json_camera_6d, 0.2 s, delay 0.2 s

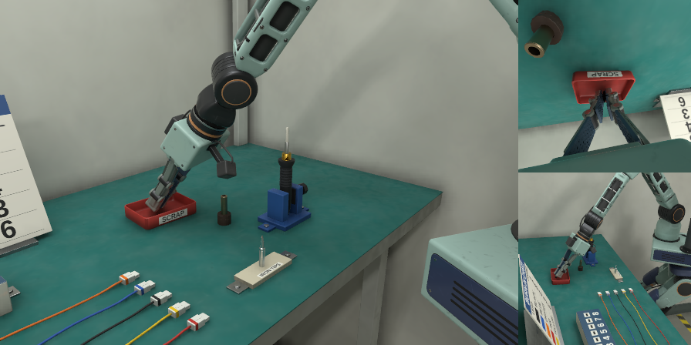R -184 48 828, -52 67 53, -46 30 -84, 8. Camera 361, 1 -94 -34
{"arm": {"position": [-0.184, 0.048, 0.828], "rotation": [0.721, 0.677, -0.147, -0.455, 0.303, -0.837], "gripper": 0.008}}

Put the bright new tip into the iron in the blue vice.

{"arm": {"position": [-0.184, 0.048, 0.828], "rotation": [0.721, 0.677, -0.146, -0.455, 0.304, -0.837], "gripper": 0.024}}
